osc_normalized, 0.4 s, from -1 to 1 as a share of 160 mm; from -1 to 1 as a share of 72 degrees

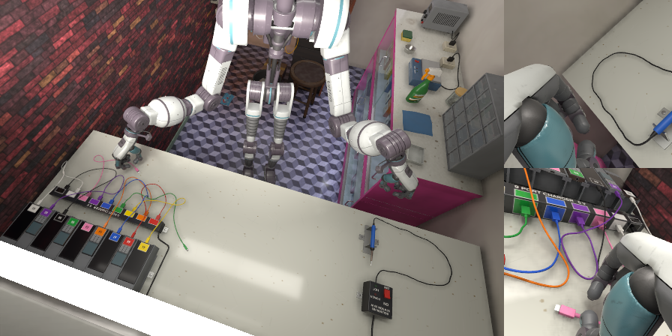R 470 -672 26, 11 4 -99, 65 -75 4, 6, tips 24 39 133, 26 77 135, 8 54 93. L 621 483 201, 0 1 -100, -50 -87 -1, 3, tips 24 -41 133, 27 -75 135, 9 -55 93. Base. Camera 1072 -109 1102, -50 2 -86, -4 100 5

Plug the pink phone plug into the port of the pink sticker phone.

[0.047, 0.059, -0.141, -0.017, -0.015, 0.001, 0.89, 0.000, 0.000, 0.000, 0.000, 0.000, 0.000, 0.000, 0.000, 0.000, 0.000, 0.000, 0.000, 0.000, 0.000, 0.000, 0.96, 0.000, 0.000, 0.000, 0.000, 0.000, 0.000, 0.000, 0.000, 0.000, 0.000, 0.000, 0.000]
